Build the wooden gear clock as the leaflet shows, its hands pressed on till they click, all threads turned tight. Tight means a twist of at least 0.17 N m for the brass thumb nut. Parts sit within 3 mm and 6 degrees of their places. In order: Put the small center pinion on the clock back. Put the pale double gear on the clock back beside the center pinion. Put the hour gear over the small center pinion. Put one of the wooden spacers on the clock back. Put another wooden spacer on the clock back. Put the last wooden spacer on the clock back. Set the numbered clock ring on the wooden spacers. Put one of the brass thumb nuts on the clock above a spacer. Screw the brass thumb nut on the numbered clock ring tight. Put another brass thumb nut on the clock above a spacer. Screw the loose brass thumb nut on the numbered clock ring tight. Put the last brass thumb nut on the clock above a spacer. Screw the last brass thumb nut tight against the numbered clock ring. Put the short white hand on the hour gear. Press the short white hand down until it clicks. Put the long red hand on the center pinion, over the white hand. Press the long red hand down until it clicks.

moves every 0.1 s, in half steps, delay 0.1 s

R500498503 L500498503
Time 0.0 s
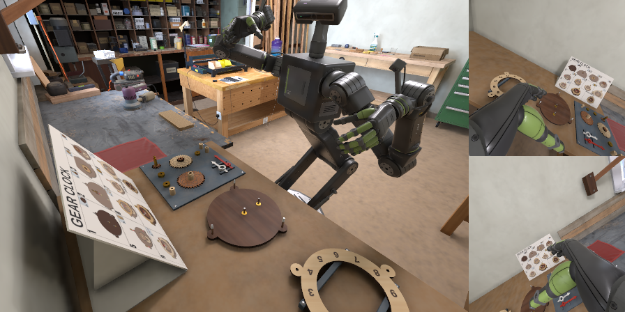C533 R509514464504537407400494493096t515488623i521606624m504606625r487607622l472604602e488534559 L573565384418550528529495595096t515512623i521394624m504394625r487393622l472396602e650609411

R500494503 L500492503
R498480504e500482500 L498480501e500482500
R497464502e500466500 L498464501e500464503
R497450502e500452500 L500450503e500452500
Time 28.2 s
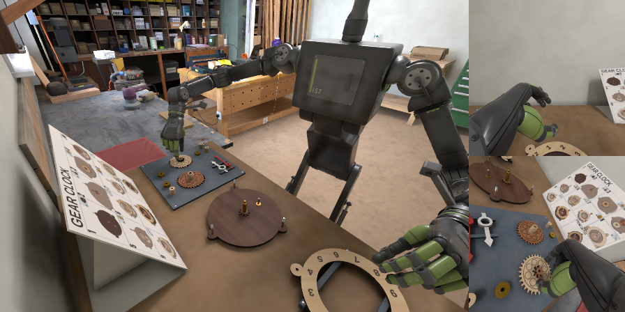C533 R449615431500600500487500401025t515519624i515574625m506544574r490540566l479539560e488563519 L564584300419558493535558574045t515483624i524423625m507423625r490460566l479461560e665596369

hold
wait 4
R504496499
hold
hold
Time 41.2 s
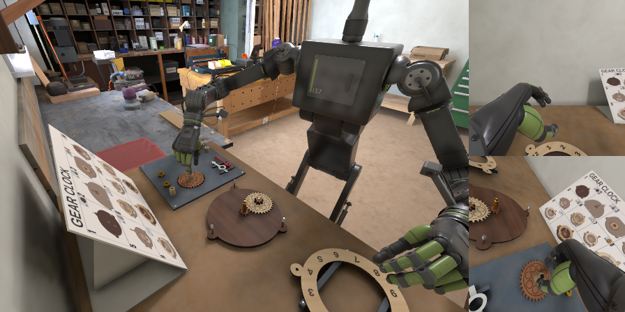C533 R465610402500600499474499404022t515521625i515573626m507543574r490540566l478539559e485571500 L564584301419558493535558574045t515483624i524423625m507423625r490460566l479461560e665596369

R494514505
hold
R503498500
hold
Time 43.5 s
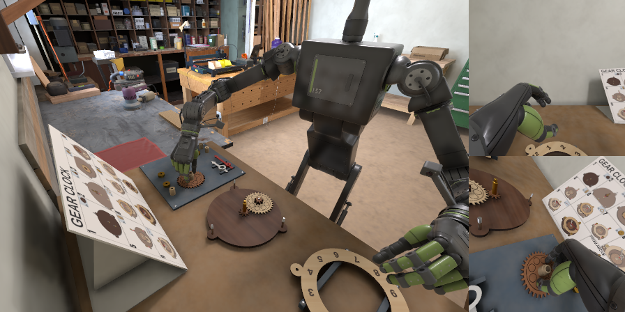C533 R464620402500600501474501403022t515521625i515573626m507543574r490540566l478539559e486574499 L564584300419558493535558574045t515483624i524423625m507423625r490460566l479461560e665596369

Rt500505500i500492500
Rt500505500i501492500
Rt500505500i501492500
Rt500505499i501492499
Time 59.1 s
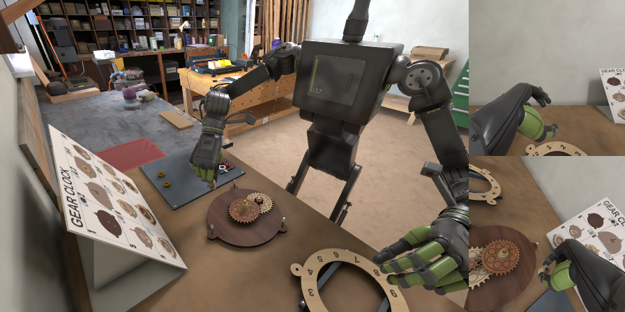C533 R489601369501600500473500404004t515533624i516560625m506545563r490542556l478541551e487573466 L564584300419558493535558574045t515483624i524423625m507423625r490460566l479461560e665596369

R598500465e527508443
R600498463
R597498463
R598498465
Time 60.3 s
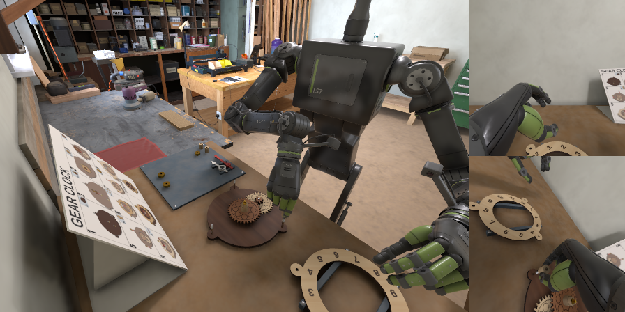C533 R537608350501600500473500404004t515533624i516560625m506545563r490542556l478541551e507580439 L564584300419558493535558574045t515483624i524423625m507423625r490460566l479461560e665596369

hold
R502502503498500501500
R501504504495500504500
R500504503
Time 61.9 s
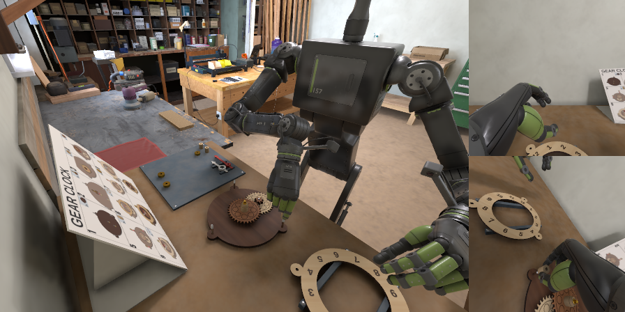C533 R536610350498600497474497404004t517534624i516560625m506545563r490543556l478541551e507581441 L564584300419558493535558574045t515483624i524423625m507423625r490460566l479461560e665596369

hold
R500500500
R500502500
R500504503
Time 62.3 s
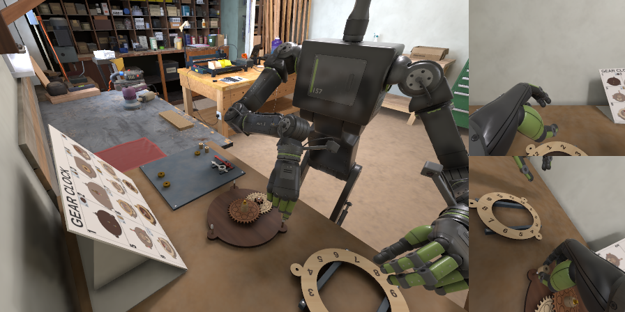C533 R536610350498600497474497404004t517534624i516560625m506545563r490543556l478541551e507581440 L564584300419558493535558574045t515483624i524423625m507423625r490460566l479461560e665596369

R500504503
R500506503
R500508503
R500508503
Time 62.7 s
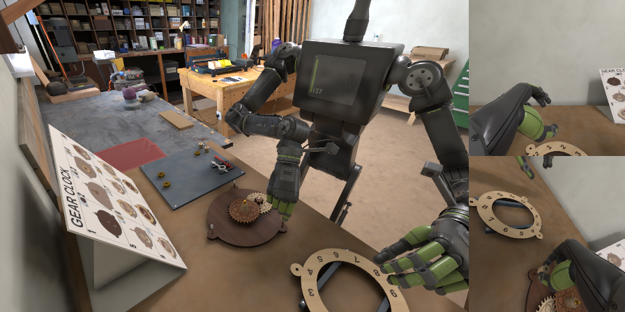C533 R536612350498600497474497404004t517534624i516560625m506545563r490543556l478541551e507582441 L564584300419558493535558574045t515483624i524423625m507423625r490460566l479461560e665596369

R500508503e496498501
R501510504
R501510504
R500508503
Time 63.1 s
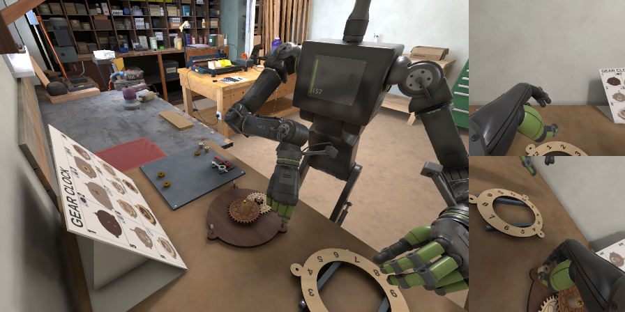C533 R536614350498600497474497404004t517534624i516560625m506545563r490543556l478541551e507582441 L564584300419558493535558574045t515483624i524423625m507423625r490460566l479461560e665596369

R500508503
R500510503
R500510503
R500510503
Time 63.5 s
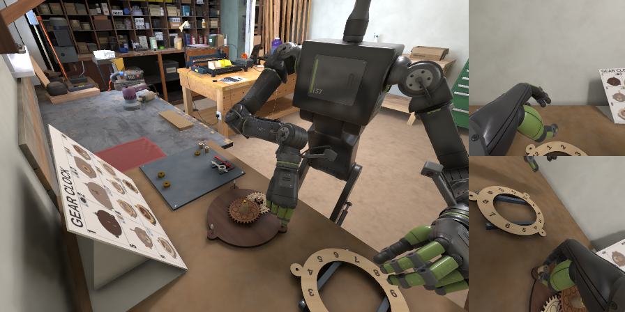C533 R536616350498600497474497404004t517534624i516560625m506545563r490543556l478541551e507583442 L564584300419558493535558574045t515483624i524423625m507423625r490460566l479461560e665596369

R500508503
R500508503
R500508503
R500506503
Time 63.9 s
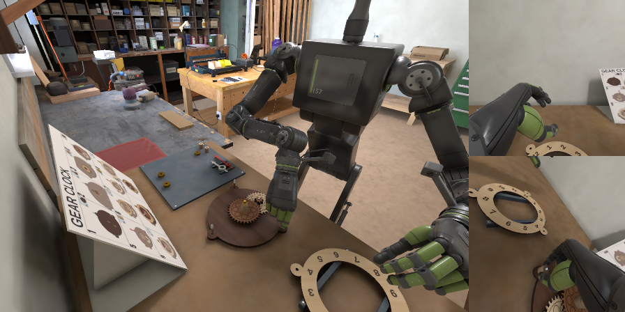C533 R536619350498600498474497404004t517534624i516560625m506545563r490543556l478541551e508584442 L564584300419558493535558574045t515483624i524423625m507423625r490460566l479461560e665596369

R500502503
Rt501517494i503482493
hold
hold
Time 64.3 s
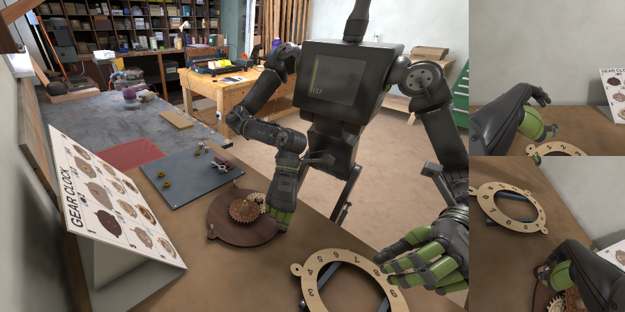C533 R536620350498600497474497404004t517534624i516560625m506545563r490543556l478541551e508584443 L564584300419558493535558574045t515483624i524423625m507423625r490460566l479461560e665596369

Rt500509497i501491497
Rt501500500i499500500
Rt500498500i500502500
Rt500496500i500504500
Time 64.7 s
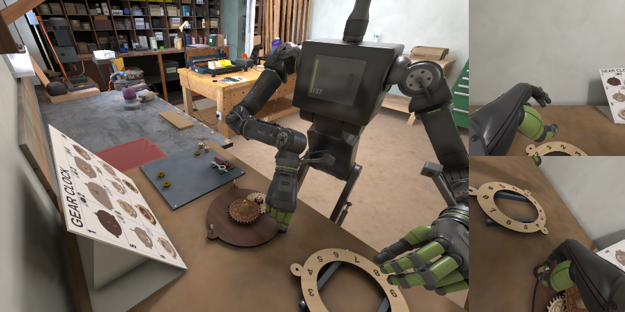C533 R536620350498600497474497404007t517532624i515562626m507545563r490543556l478541551e508584443 L564584300419558493535558574045t515483624i524423625m507423625r490460566l479461560e665596369

Rt499494500i500506500m500500502r500499502l500499501
Rm500497504r500498504l501497503
Rm500500505r500499503l500498505
Rm500500506r500499506l500499503
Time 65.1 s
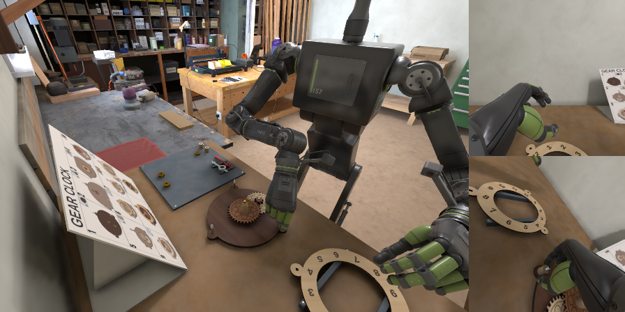C533 R536620350498600497474497404014t516526624i515568626m507543567r490541560l479539554e508584443 L564584300419558493535558574045t515483624i524423625m507423625r490460566l479461560e665596369

Rt499499500m500500505l500500502
Rm500500505r500499505l501500502
Rm500500502r500500502
Rm500500502r500500502l500500502
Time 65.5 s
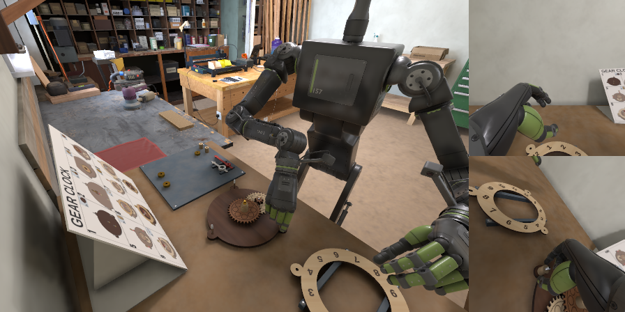C533 R536620350498600497474497404015t515525624i515568626m507543573r490540566l479539558e508584443 L564584300419558493535558574045t515483624i524423625m507423625r490460566l479461560e665596369

Rl500500502
R500488503
R499466506l500500501
R488450521t500499500i500501500
R472446546
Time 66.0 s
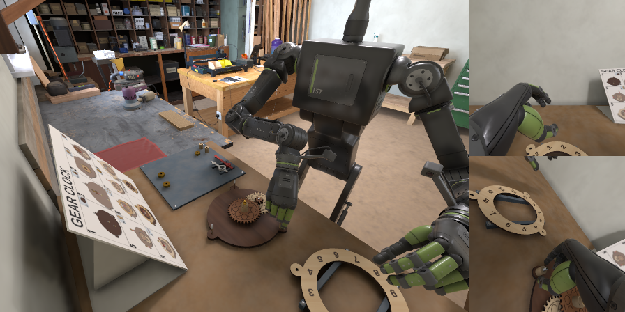C533 R536614352498600497474497404015t515525624i515569626m507543574r490540566l478539559e506583443 L564584300419558493535558574045t515483624i524423625m507423625r490460566l479461560e665596369

R458458568
R449478582502500499500
R444494589e450496584
R444498589e452492590
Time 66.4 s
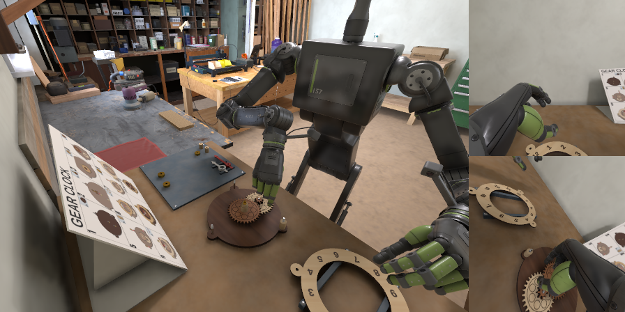C533 R525608368499600498474497404017t515525624i515569626m507543574r490540566l478539559e496582457 L564584300418558493535558574045t515483624i524423625m507423625r490460566l479461560e665596369

R445498590
R445500590
R444498589
R444498589502500499500
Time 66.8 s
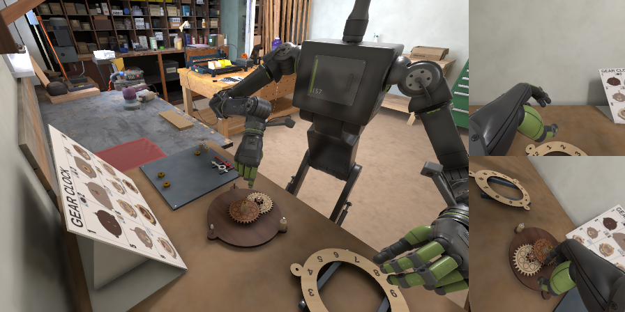C533 R513608386499600498474497404017t515525624i515569626m507543574r490540566l478539559e488579479 L564584300419558493535558574045t515483624i524423625m507423625r490460566l479461560e665596369

R445498590
R445500590
R445500590
R444498589
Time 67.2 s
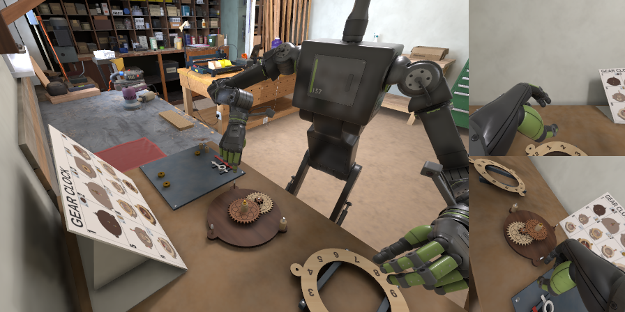C533 R501608406499600498474498404017t515525624i515569626m507543574r490540566l478539559e486571503 L564584300419558493535558574045t515483624i524423625m507423625r490460566l479461560e665596369

R444498589502500499500e503420605
R445498588
R445498588
R445498590
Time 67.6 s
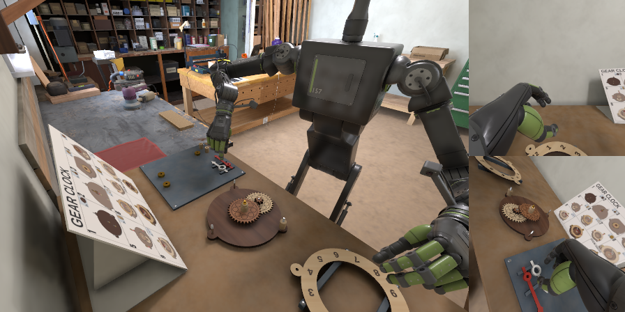C533 R491608422499600499474499403017t515525624i515569626m507543574r490540566l478539559e487558520 L564584301419558493535558574045t515483624i524423625m507423625r490460566l479461560e665596369

R445500590
R444500589502500499500
R448504581
R455514571
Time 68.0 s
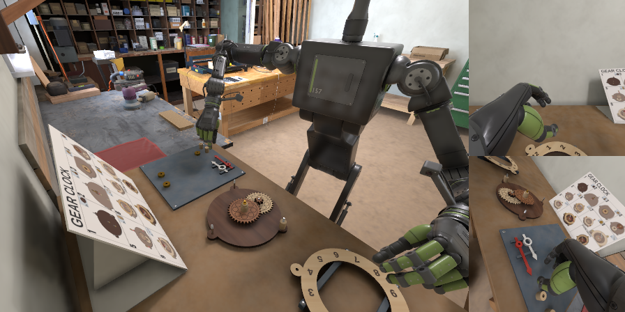C533 R477609443500600499474499403017t515525624i515569626m507543574r490540566l478539559e494533537 L564584301419558493535558574045t515483624i524423625m507423625r490460566l479461560e665596369

R470524550
R486528525
R497522510
R501510502
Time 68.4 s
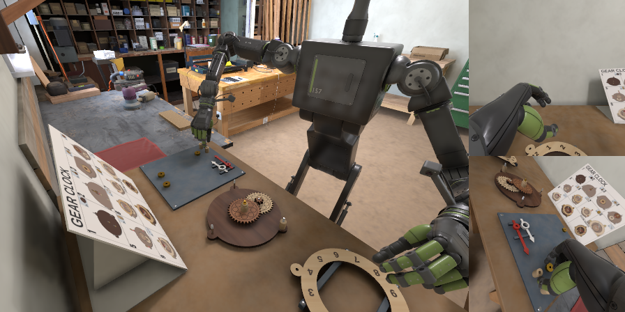C533 R473614450500600499474499403017t515525624i515569626m507543574r490540566l478539559e496530538 L564584301419558493535558574045t515483624i524423625m507423625r490460566l479461560e665596369

hold
hold
hold
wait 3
R503498498
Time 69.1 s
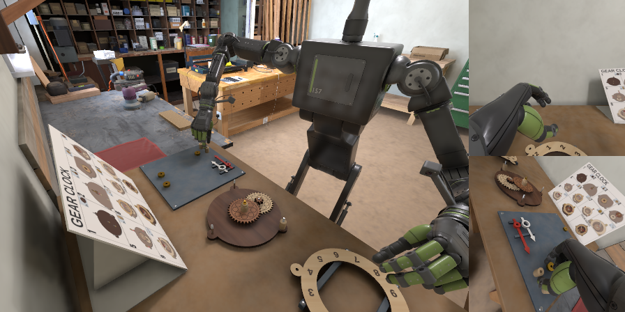C533 R473615450500600500474500403017t515525624i515569626m507543574r490540566l478539559e496530538 L564584301419558493535558574045t515483624i524423625m507423625r490460566l479461560e665596369

hold
hold
hold
R501510502
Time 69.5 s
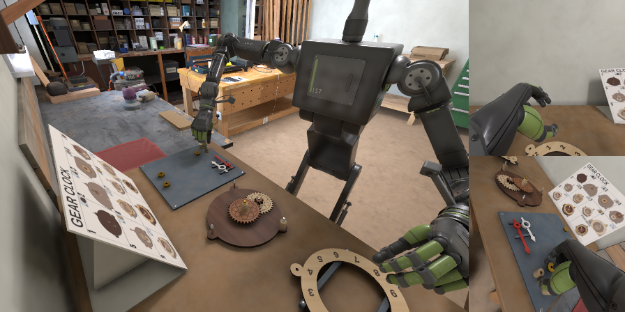C533 R473615450500600500474500403017t515525624i515569626m507543574r490540566l478539559e495530538 L564584301419558493535558574045t515483624i524423625m507423625r490460566l479461560e665596369

R501524502
R502528503502500499500
R501520502
R501510502
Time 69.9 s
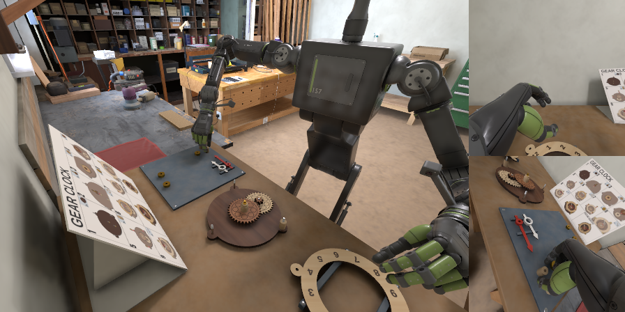C533 R473620450501600500474501403017t515525624i515569626m507543574r490540566l478539559e494533537 L564584301419558493535558574045t515483624i524423625m507423625r490460566l479461560e665596369

hold
R503498500
Rt500504500i500494500
hold
Rt500504500i500494500
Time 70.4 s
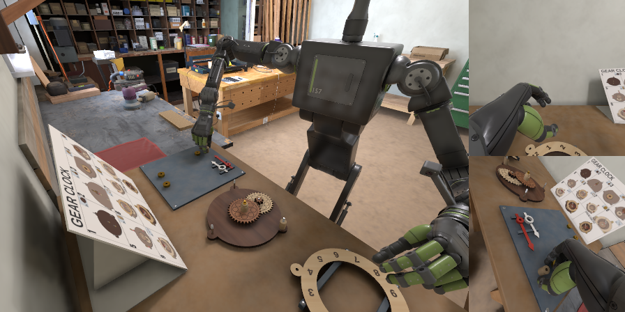C533 R473620450500600500474501403013t515527624i515566626m507543574r490540566l478539559e494534536 L564584301419558493535558574045t515483624i524423625m507423625r490460566l479461560e665596369

Rt500504500i500494500
Ri500494500
Rt500503500i501494500
Ri501496498
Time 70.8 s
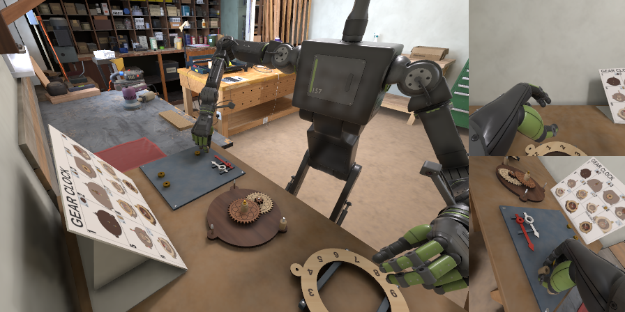C533 R473620450500600500474500403007t515530624i515560626m507543574r490540566l478539559e494534536 L564584301419558493535558574045t515483624i524423625m507423625r490460566l479461560e665596369

Rt500508498i501492497m500500498r500500498l501501499
Rt501513496i502488495m500500497r500500497l501501497
Rt502514496i502488496m500500497
Rt502514496i502486496m500500497r500500497l500500498
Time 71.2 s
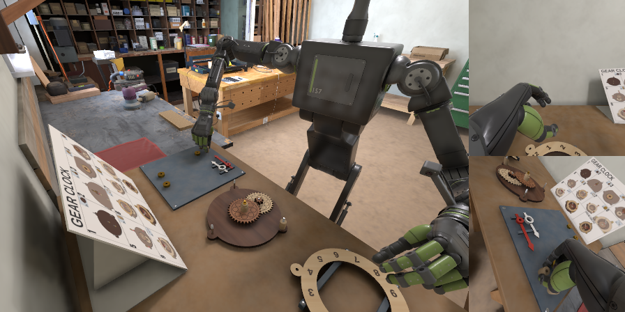C533 R473620450500600500474500403005t515531624i516558625m507543571r490540564l479540557e494534536 L564584301419558493535558574045t515483624i524423625m507423625r490460566l479461560e665596369

Ri502486495m500500497r500500497l500500498
Rt501514496m500500497r500500497l500500498
Rt502515495m500500497r500500497l500501498
Rt502516495i502486495m500500497r500500497l500501498
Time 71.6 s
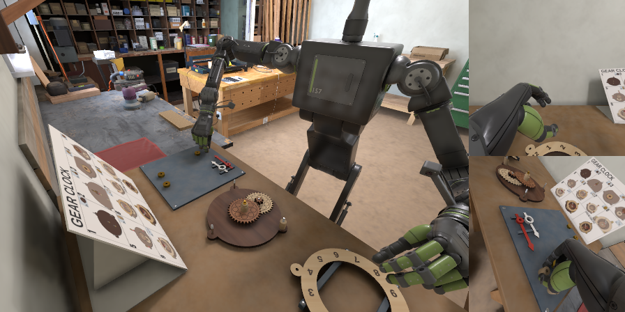C533 R473620450500600500474500403004t515531624i516557625m507544568r491540561l479540555e494534536 L564584301419558493535558574045t515483624i524423625m507423625r490460566l479461560e665596369

R502494499m500500497l500501498
R502476499t502516495i503485494m500500497r500501498l500501498
R502454496i503484494m500501498l500501498
R505434479t502517495m500501498r499501498
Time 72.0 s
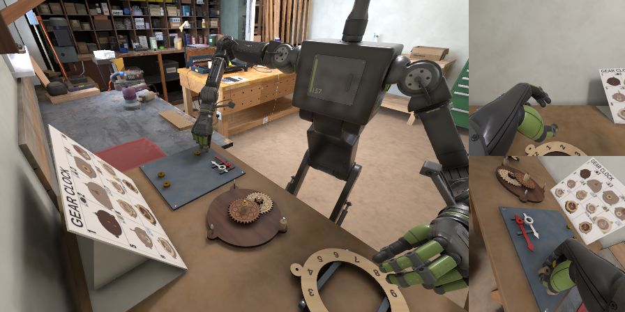C533 R473617450500600500474500403002t515533624i516556625m507544564r491541558l478541552e495531537 L564584301419558493535558574045t515483624i524423625m507423625r490460566l479461560e665596369

R509430456i502490496r499501499
R512446429t501510496i502489495r499501499
R511472427t499498502i498503502m499499512r500499510l501497509
R505490459t499499502
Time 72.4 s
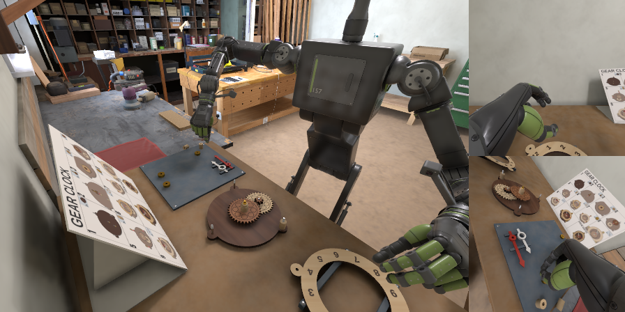C533 R475606441500600500474500403000t516539622i519549623m507545563r490542556l478542551e493536535 L564584301419558493535558574045t515483624i524423625m507423625r490460566l479461560e665596369

Rt499500502i498501502
Rt500504501i500498501r500500502
Rt500505500
Rt501506498i501494498m500500499r500500499l500500499
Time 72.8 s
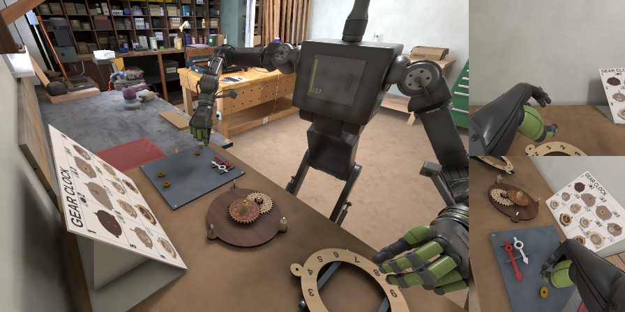C533 R475605435501600500474500404000t515539625i516552626m506544575r490540566l479539560e491541532 L564584301419558493535558574045t515483624i524423625m507423625r490460566l479461560e665596369

Rt501509497i502490497m500500497r500500497l500500497
Rt501504498i501494498
R502496499m500500497r500500498
R503486500t500500499i499500499m500500499
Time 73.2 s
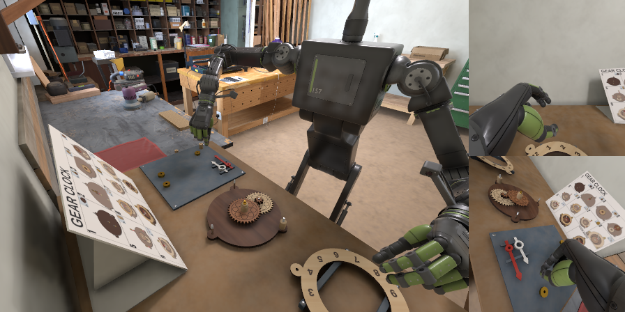C533 R475605435501600500474500404000t515540624i517551625m506544572r490540564l479539557e491541532 L564584300419558493535558574045t515483624i524423625m507423625r490460566l479461560e665596369

R501476502t500492500i499510501m500500502r500500501l500500501
R501474502t500485500i499518500m500500503r500500502l500500502
R501478502t500486500i499517500r500500502
R501486502i499510500m500500501r500500502
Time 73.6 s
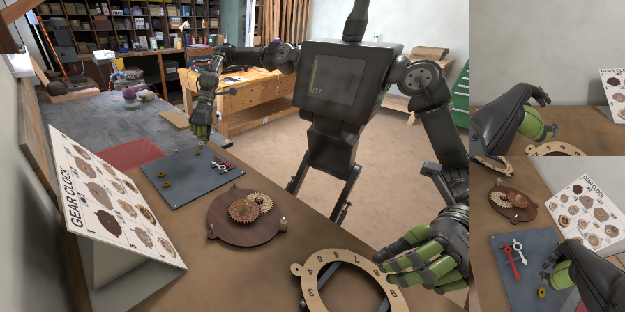C533 R475601435501600500474500403009t515529624i516563626m506544573r490540565l478539559e491540533 L564584301419558493535558574045t515483624i524423625m507423625r490460566l479461560e665596369

hold
hold
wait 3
Ri500502500m500500501
Rt500493502i500510502m500500510
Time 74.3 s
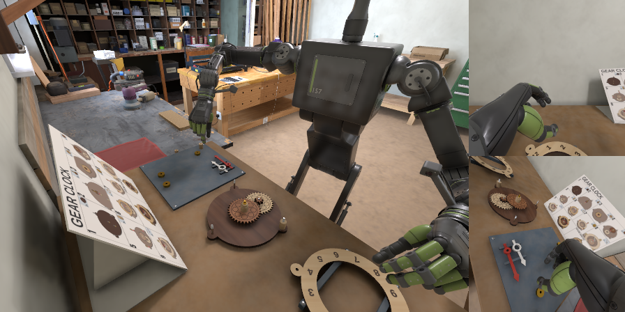C533 R475600435501600500474500404018t515524624i515570626m506544574r490540566l478539559e491540533 L564584301419558493535558574045t515483624i524423625m507423625r490460566l479461560e665596369

Rt500480502i502521501m499508529
Rt500471500i505527499m498536545
Rt500473497i505523497m500558537
Rt500483497i506515497m501545519
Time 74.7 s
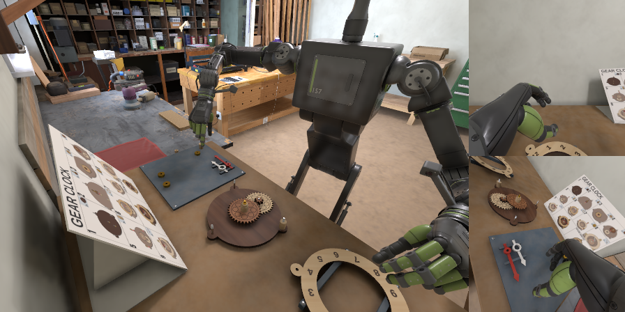C533 R475600435501600500474500404078t515495625i520599626m504578622r490540566l478539559e491540533 L564584301419558493535558574045t515483624i524423625m507423625r490460566l479461560e665596369

Rm502527503
Rm501511499
Ri501500500
R501488504t500510501i500486501m500489500
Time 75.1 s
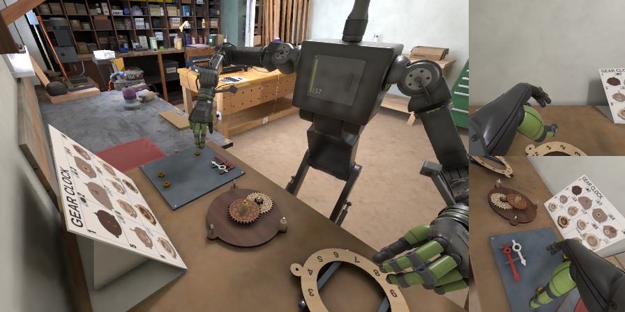C533 R475600435501600500474500404096t515488623i524606624m506605625r490540566l478539559e491540533 L564584301419558493535558574045t515483624i524423625m507423625r490460566l479461560e665596369

R498470507t500517501i500485501
R483460520t500515501i500488500m500488500
R458470544t500512500i500489500m500488500
R436482562t500514500i500488500m500488500
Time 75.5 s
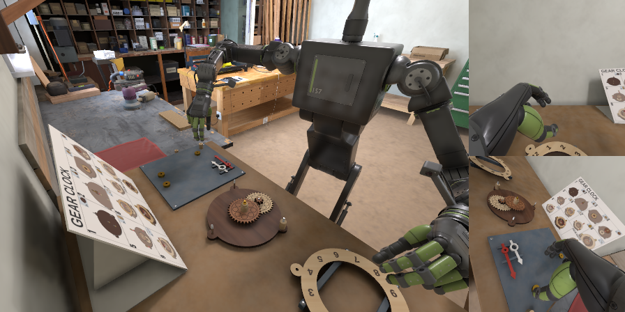C533 R470594440500600500474500404068t515506624i524588625m506589625r490540566l478539559e494533536 L564584300419558493535558574045t515483624i524423625m507423625r490460566l479461560e665596369

R430492570t500513500i500488500m500488500
R426498572t500511500i500488500m500488500
R425498573t500509500i500490500m500489500
R425498573t500502500i500498500m500498500
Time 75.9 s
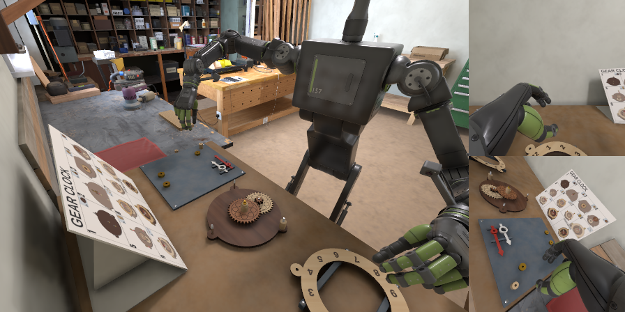C533 R454593455501600500473500404037t515521624i523572625m506573626r490540566l478539559e498526540 L564584301419558493535558574045t515483624i524423625m507423625r490460566l479461560e665596369

R426500572t500501500i500497500m500497500
R428512571t500502499m500498499
R433530564t501509498i500494499m500494498r500500498l501501499
R446554552t500502500i500499500m500499500r500500499l500500501
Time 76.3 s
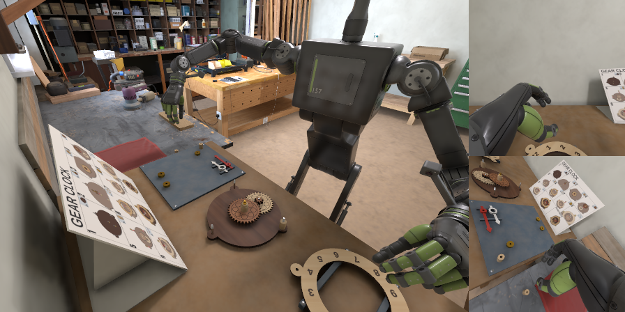C533 R439596470501600500473500404029t515525624i524568625m506569624r490540566l479539559e498528540 L564584301419558493535558574045t515483624i524423625m507423625r490460566l479461560e665596369

R465578536t500507499i500496499m500497499r500500499l500500499
R483594520t500498501i500502500m500501501r500500501l500500501
R495600506500500503500
R501598502t500496501
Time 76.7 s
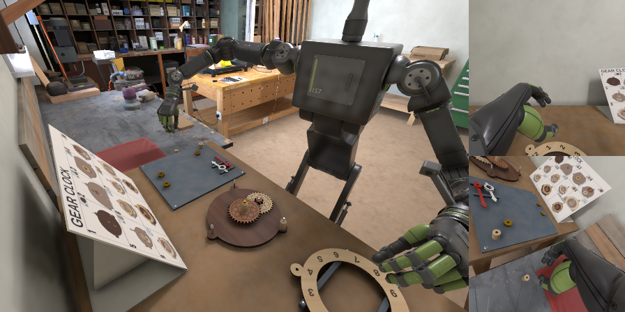C533 R433613476501600500474501404026t515527624i524567625m506568625r490540565l479539559e495534537 L563584301419558493535558574045t515483624i524423625m507423625r490460566l479461560e665596369

R503590500
R503572500
R503552500
R503528500
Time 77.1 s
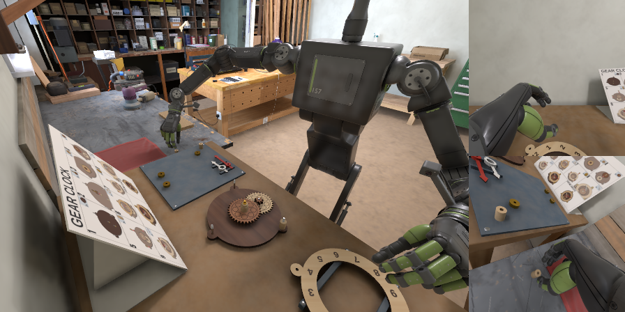C533 R433632476500600500474500403030t515525624i524569625m506569625r490540566l479539560e491544532 L563584301419558493535558574045t515483624i524423625m507423625r490460566l479461560e665596369

R503510500
hold
hold
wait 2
R503504500
